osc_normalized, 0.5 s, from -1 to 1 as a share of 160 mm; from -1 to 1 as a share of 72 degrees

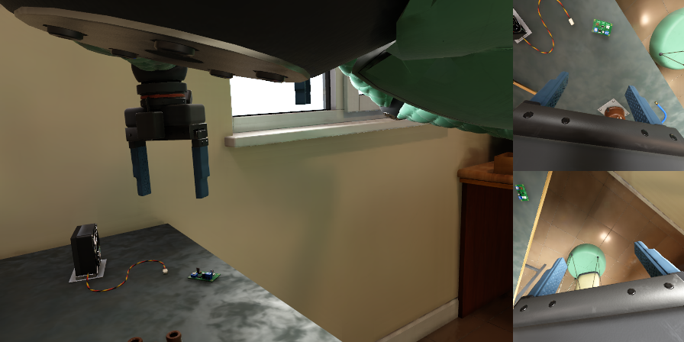R 630 -315 301, 0 0 -100, 0 -100 0, 110. L 797 11 179, 0 1 -100, -98 18 1, 93. Camera 546 520 293, 23 -96 -17, -97 -22 -6

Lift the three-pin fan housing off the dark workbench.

[0.001, 0.004, 0.000, 0.000, 0.000, 0.000, -1.00, 0.206, -0.309, -0.229, -0.006, -0.002, 0.322, -0.47]
